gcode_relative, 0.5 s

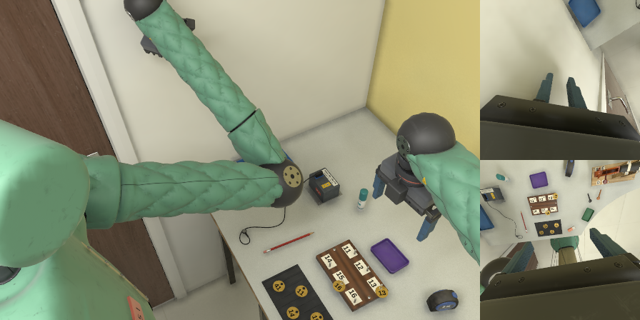R 679 -73 488, 0 0 -100, 0 -100 0, 110. L 523 609 547, 29 31 -90, -77 -49 -41, 28. Camera 192 -363 1242, 30 59 -75, 85 -52 -7

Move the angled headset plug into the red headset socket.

T1 G91 G1 X1.9 Y-6.2 Z-0.6 A0.1 B0.1 C-0.3 S110.0
T2 G91 G1 X76.6 Y-41.1 Z-29.5 A-9.8 B-4.3 C2.8 S28.0
